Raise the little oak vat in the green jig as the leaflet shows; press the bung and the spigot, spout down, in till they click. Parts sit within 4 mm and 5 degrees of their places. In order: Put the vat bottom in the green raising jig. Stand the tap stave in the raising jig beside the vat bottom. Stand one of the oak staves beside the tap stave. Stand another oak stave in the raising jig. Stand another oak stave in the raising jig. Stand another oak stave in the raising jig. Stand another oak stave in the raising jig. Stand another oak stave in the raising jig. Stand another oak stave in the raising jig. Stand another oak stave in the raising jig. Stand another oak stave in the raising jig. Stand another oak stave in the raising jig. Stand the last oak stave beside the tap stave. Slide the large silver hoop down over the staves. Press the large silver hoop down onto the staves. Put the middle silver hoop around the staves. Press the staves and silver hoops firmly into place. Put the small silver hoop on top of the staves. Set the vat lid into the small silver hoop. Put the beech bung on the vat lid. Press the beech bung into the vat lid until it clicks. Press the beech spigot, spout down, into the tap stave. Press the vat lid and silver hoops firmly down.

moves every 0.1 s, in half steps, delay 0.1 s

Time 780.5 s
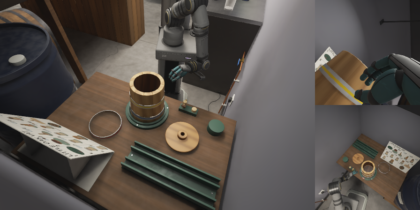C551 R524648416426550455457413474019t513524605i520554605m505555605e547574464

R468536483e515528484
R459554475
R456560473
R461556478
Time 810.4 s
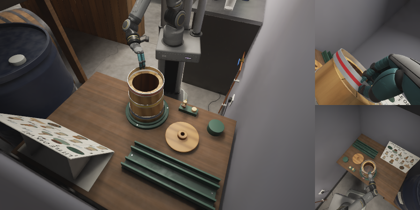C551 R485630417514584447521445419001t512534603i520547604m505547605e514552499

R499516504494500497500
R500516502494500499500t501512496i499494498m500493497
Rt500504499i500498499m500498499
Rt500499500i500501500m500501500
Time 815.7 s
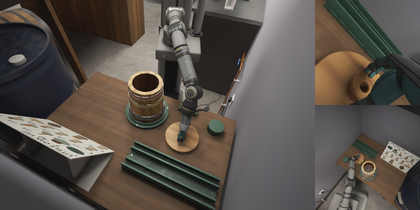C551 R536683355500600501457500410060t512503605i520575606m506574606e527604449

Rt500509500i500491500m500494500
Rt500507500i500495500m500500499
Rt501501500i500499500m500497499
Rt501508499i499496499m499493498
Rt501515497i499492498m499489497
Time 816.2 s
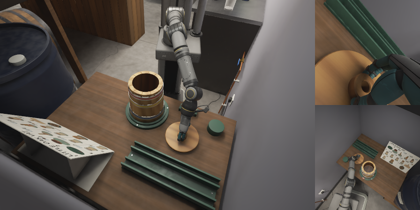C551 R535684355500600500457500410043t512511605i520566606m506566605e528605449

Rt501517497i499491498
R500494502t501520496i499489498m500488497
R500472502
R498448500t501516497i499491499m500489498
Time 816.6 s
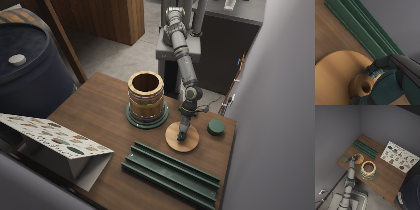C551 R536684355500600501457500410040t512511605i520564605m505564605e527604449

R498424500t501518497m500489498
R496408501t501520496m500488497
R495392505500502500500i499491498m500489497
R491378509500504500500
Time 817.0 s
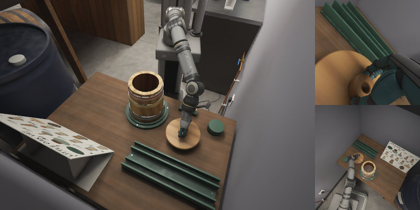C551 R535672355500600500457500410040t512511604i520563605m505564606e525596451

R488362512500506500500
R484350514500508500500
R483342516500508500500
R483340518500508500500
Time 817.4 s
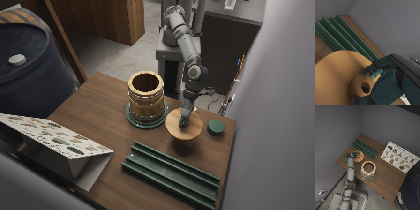C551 R533649356500600500454500411040t512511604i520563605m505564606e523584456

R478340521500508500500
R472348526502510500500
R457378542502510498500
R441414555500512500500
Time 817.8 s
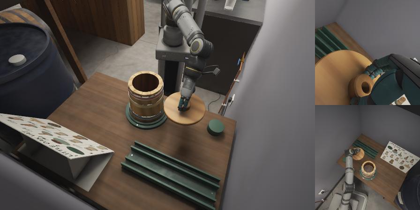C551 R530627359500600500450500413040t512511604i520563605m505564606e523577460

R426456569500510500500
R419486574500510500500e468434574
R417506578502510500500
R417514578502510500500
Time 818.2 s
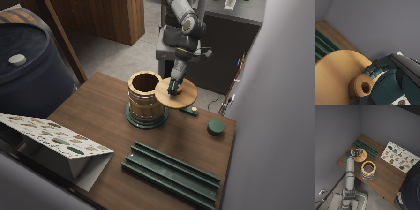C551 R520616369500600499445499417040t512511604i520563605m505564606e517567470

R417516578502510500500
R417518578500510498500
R417516578500510498500
R419516576502510500500
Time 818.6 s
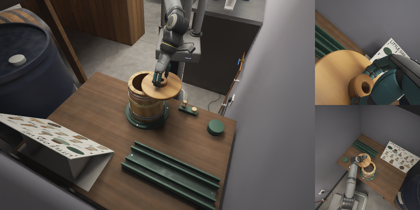C551 R506619382500600500440500420040t512511604i520563605m505564606e514559482

R424514571502510500500
R433514562502508500500
R455508541
hold
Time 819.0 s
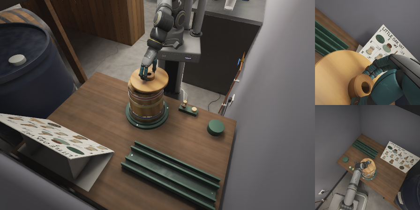C551 R493622394500600500436500423040t512511604i520563605m505564606e514554491

R491498507
hold
hold
hold
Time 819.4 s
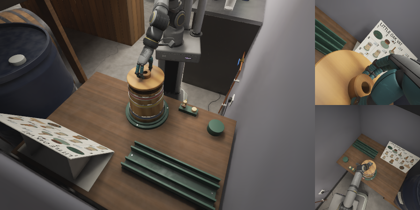C551 R490623397500600500435500424040t512511604i520563605m505564606e515553493

R501506496501500504500
R499516494501500506500
R499520494501500506500
R499518496501500504500
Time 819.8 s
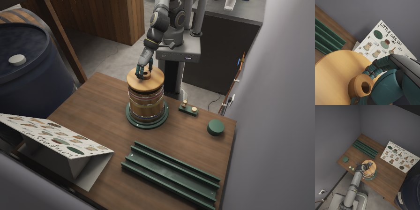C551 R490625396498600501435499424040t512511604i520563605m505564606e514554492

R500516498
R500514500
R500510500
hold
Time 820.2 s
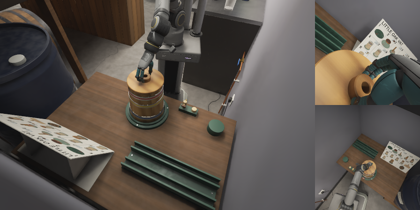C551 R490628396497600501435499424040t512511604i520563605m505564606e514554491

hold
hold
R498500500
R498504500t500515498i499493499m500491498
Rt500505500i500498500m500497500
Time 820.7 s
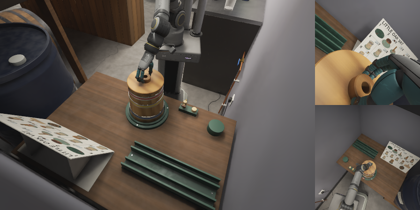C551 R490628396497600501435499424040t512511604i520563605m505564606e514555491

Rt500499500i500501500m500501500
Rt500499500i500501500m500501500
Rt500499500i500502500m500502500
Rt500498500i500502500m500502500
Rt500495500i500507500m500507500
Rt500493500i500509500m500509499
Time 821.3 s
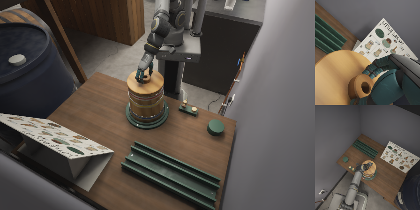C551 R490629396497600501435499424046t512508605i521566605m506567606e514555490

Rt500496500m500507499
Rt500499500i499504500
R500496500
R502472500
